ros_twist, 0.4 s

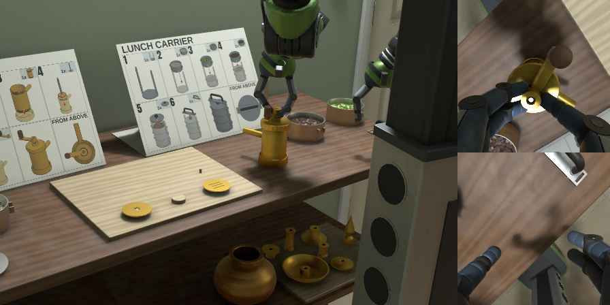R 474 -341 105, -1 0 -100, -56 -83 0, 79, tips 0 -49 146, 12 48 147, -12 48 146. L 530 -60 144, -7 1 -100, 55 84 -3, 10, tips 0 14 144, 12 -15 146, -12 -12 145. Base. Camera -805 759 700, 81 -42 -40, -45 -89 4

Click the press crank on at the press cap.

right_twist: {linear: {x: 0.000, y: 0.000, z: 0.000}, angular: {x: 0.00, y: 0.00, z: 0.00}}
right_gripper: {position: 0.080}
right_thumb: {thumb_x: 0.000, thumb_y: 0.000, thumb_z: 0.000}
right_index: {index_x: 0.000, index_y: 0.000, index_z: 0.000}
right_middle: {middle_x: 0.000, middle_y: 0.000, middle_z: 0.000}
left_twist: {linear: {x: 0.002, y: -0.001, z: -0.001}, angular: {x: 0.00, y: 0.00, z: 0.00}}
left_gripper: {position: 0.018}
left_thumb: {thumb_x: 0.000, thumb_y: 0.066, thumb_z: 0.029}
left_index: {index_x: 0.000, index_y: -0.059, index_z: 0.021}
left_middle: {middle_x: 0.000, middle_y: -0.048, middle_z: 0.016}
cmd_vel: {linear: {x: 0.000, y: 0.000}, angular: {z: 0.000}}
